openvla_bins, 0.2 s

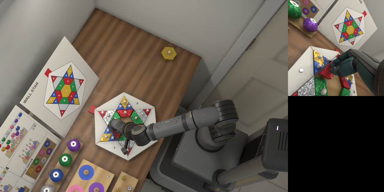R -119 143 1440, -12 30 94, -73 -67 12, 2, tips 13 32 104, 20 44 104, 5 49 106. Base. Camera 1461, 11 -36 -93

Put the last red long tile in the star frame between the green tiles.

127 130 134 128 128 128 0 128 128 128 128 128 128 128 128 128 128 128 128
